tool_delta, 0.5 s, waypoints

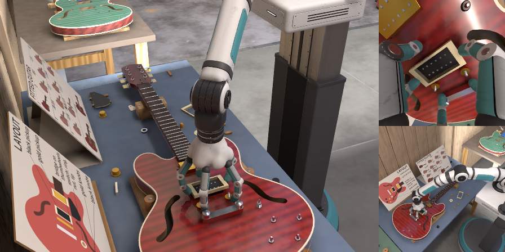R 29 713 779, -1 100 -3, 38 -3 -92, 111, tips 0 -64 147, 54 -18 146, 37 52 147, -37 51 146, -51 -15 146. Base. Camera 802, -2 56 83, 100 3 0

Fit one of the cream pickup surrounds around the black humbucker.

R500500506506504500499t500500500i493501500m499499499r500500500l506501499
